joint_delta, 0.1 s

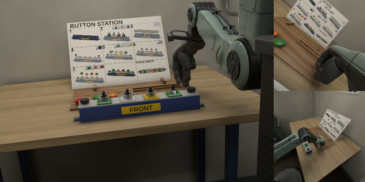R joints 5 1 109 3 -73 -5, 595 -13 49, 1 0 -100, 100 0 1, 24, tips 19 34 148, 30 76 150, 8 78 150, -13 49 72. Torso joints 746. Base. Camera -371 326 331, 94 -16 -29, -19 -98 -7

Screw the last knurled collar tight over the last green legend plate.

R508481543560466409485t501513497i499493498m500494498r500501497 B500500500
